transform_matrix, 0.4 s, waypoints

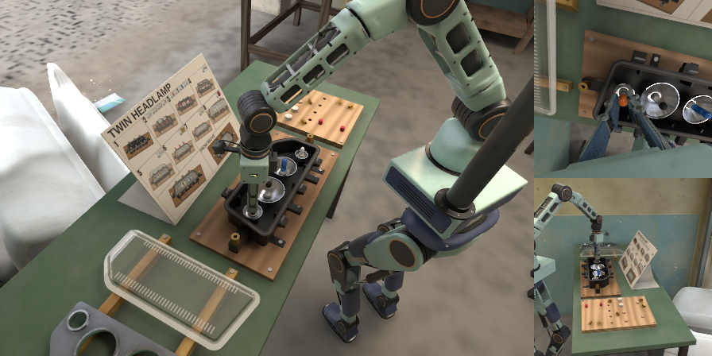R 198 513 90, 0 0 -100, 88 -48 0, 17. Base. Camera -259 779 765, 56 -37 -74, -49 -87 6
matrix: 0.478 0.878 -0.002 0.198 0.878 -0.478 -0.004 0.513 -0.004 0.000 -1.000 0.090; gripper: 0.017
base: 0.000 0.000 0.000

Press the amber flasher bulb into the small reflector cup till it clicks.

matrix: 0.478 0.878 -0.003 0.197 0.878 -0.478 -0.012 0.511 -0.012 0.003 -1.000 0.085; gripper: 0.007
